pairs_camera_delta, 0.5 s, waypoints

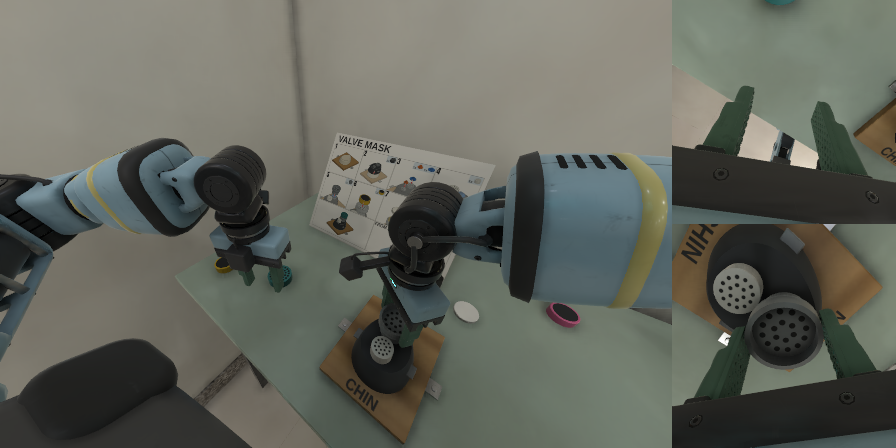R 103 162 379, 0 80 60, -25 -58 77, 58. L -135 107 419, -1 80 60, 97 15 -18, 50. Base. Camera 448, 0 -80 -60

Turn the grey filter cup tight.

R: position x=+1 y=-1 z=+1 rotation rx=+0.0 ry=+1.0 rz=+0.1 grip=+15 | L: position x=+0 y=+0 z=+0 grip=+16 | base forward=+0 left=+0 turn_left=+0.0
